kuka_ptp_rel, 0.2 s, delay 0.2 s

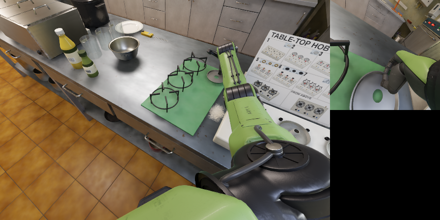R joints 46 40 41 -68 47, 568 -630 10, 0 0 -100, 31 -95 0, 0, tips 18 38 106, 20 51 108, 6 44 70, -10 40 61. Torso joints 706. Base. Head -26 54. Camera 116 -32 571, 52 -25 -81, -44 -90 0

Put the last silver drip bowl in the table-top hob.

PTP_REL {A1 2.87, A2 1.25, A3 3.97, A4 -6.24, A5 -1.93}
GRIP(0.4)
SET_middle({middle_x 0.1, middle_y 0.0, middle_z -1.9})
SET_ring({ring_x 0.0, ring_y 0.5, ring_z -1.6})
